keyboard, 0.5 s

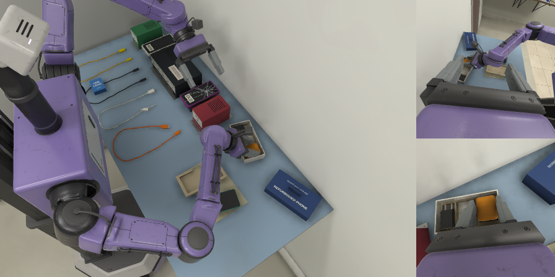R 165 975 559, 70 68 21, 30 0 -96, 46. L -4 703 654, 47 50 -73, -84 -1 -55, 94. Base. Camera 1023, 0 85 52, 100 0 0

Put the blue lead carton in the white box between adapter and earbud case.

R> d1 r3 z10
